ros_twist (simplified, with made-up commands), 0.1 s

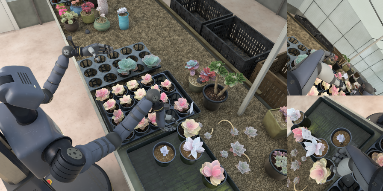R 614 -294 851, 65 -45 -62, -75 -23 -62, 18, tips 15 31 124, 21 63 126, 4 63 125, -12 64 122, -28 66 109. L 574 238 1041, 21 -98 -5, -98 -21 -3, 96, tips 15 12 123, 21 -106 124, 4 -106 125, -13 -107 122, -28 -104 102. Camera 46 -668 1903, 43 47 -77, 74 -68 0

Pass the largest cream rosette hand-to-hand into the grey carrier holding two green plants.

right_twist: {linear: {x: 0.008, y: -0.020, z: -0.079}, angular: {x: 0.00, y: 0.00, z: 0.00}}
right_gripper: {position: 0.018}
right_thumb: {thumb_x: 0.000, thumb_y: 0.000, thumb_z: 0.000}
right_index: {index_x: 0.000, index_y: 0.000, index_z: 0.000}
right_middle: {middle_x: 0.000, middle_y: 0.000, middle_z: 0.000}
right_ring: {ring_x: 0.000, ring_y: 0.000, ring_z: 0.000}
right_little: {little_x: 0.000, little_y: 0.000, little_z: 0.000}
left_twist: {linear: {x: 0.000, y: 0.000, z: 0.000}, angular: {x: 0.00, y: 0.00, z: 0.00}}
left_gripper: {position: 0.096}
left_thumb: {thumb_x: 0.000, thumb_y: 0.000, thumb_z: 0.000}
left_index: {index_x: 0.000, index_y: 0.000, index_z: 0.000}
left_middle: {middle_x: 0.000, middle_y: 0.000, middle_z: 0.000}
left_ring: {ring_x: 0.000, ring_y: 0.000, ring_z: 0.000}
left_little: {little_x: 0.000, little_y: 0.000, little_z: 0.000}
